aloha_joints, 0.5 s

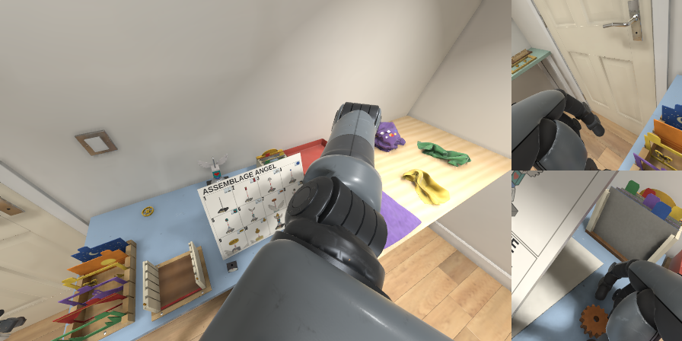R joints 33 94 -125 65 -118 -49 -119, 191 -638 2, 3 19 -98, 98 -20 -1, 30, tips 17 14 108, 27 79 109, 6 43 74, -13 40 66. L joints 47 79 -51 116 -129 67 -88, 547 209 231, 11 -26 -96, -85 -52 4, 26, tips 17 -17 123, 26 -75 125, 6 -43 75, -13 -40 66. Torso joints 744. Base. Head -55 45. Camera 97 -67 702, 41 -58 -70, -82 -57 0
[0.828, 1.377, -0.882, 2.033, -2.249, 1.173, -1.529, 0.27, 0.017, -0.017, 0.123, 0.026, -0.075, 0.125, 0.006, -0.043, 0.075, -0.013, -0.040, 0.066, 0.567, 1.646, -2.190, 1.137, -2.051, -0.861, -2.070, 0.32, 0.017, 0.014, 0.108, 0.027, 0.079, 0.109, 0.006, 0.043, 0.074, -0.013, 0.040, 0.066, 0.744, 0.000, 0.000, 0.000, -0.961, 0.779]

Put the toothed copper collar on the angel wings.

[0.828, 1.376, -0.882, 2.033, -2.249, 1.174, -1.529, 0.27, 0.016, -0.017, 0.123, 0.026, -0.075, 0.125, 0.006, -0.044, 0.074, -0.013, -0.041, 0.066, 0.552, 1.627, -2.185, 1.117, -2.039, -0.866, -2.071, 0.32, 0.017, 0.014, 0.109, 0.027, 0.079, 0.109, 0.006, 0.044, 0.074, -0.013, 0.040, 0.066, 0.744, 0.000, 0.000, 0.000, -0.960, 0.779]
